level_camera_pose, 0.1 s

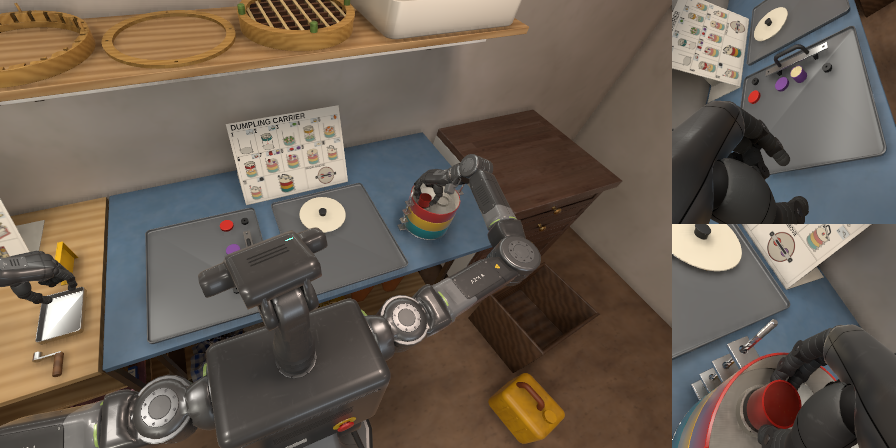R 350 837 798, 0 100 1, -74 -1 67, 35, tips 15 20 124, 24 70 126, 7 70 125, -10 42 56, -22 41 51. L -580 713 351, 0 100 0, -75 0 -66, 18, tips 15 -23 124, 15 -70 125, 6 -44 74, -10 -40 66, -22 -40 59. Base. Camera 985, 4 78 63, 100 -5 0
R588709450500600501426499567035t500500500i500500500m500500500r500500500l500500500 L355678338500600500425500434018t500500500i500500500m500500500r500500500l500500500 B500500500

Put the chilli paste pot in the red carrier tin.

R587711450500600501426499567020t501511498i499494499m500495499r500500501l501499501 Lt500501501m500501499l500500499
